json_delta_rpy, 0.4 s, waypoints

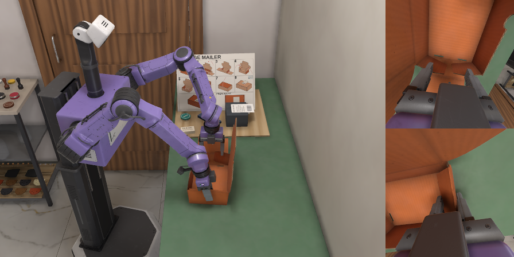R 551 -125 846, 21 6 -98, 17 -99 -3, 34. L 512 91 887, 0 0 -100, -99 -15 0, 80. Base. Camera 804 -1181 2000, -23 77 -60, 96 26 -3

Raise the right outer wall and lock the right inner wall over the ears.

{"right": {"position": {"x": 2.6, "y": -8.2, "z": -12.2}, "rotation": {"roll": -1.1, "pitch": -14.6, "yaw": 0.2}, "grip": 0.28}, "left": {"position": {"x": 1.0, "y": 0.5, "z": -9.1}, "rotation": {"roll": -0.3, "pitch": 0.2, "yaw": 0.0}, "grip": 0.71}}
